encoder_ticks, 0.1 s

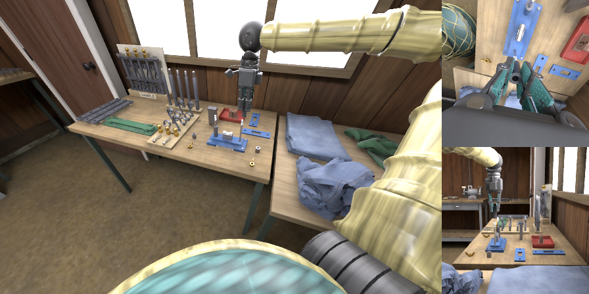R joints 150 55 43 112 -59 -87 -8, 626 -336 227, -1 -1 -100, 76 -65 0, 17. Torso joints 460. Base. Head -21 42. Camera 128 -30 514, 69 -27 -67, -37 -93 0
3759,2673,2541,3321,1372,1060,1962,17,460,0,0,2048,1804,2529

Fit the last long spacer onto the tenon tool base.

3753,2672,2538,3328,1370,1075,1968,7,460,0,0,2048,1804,2530
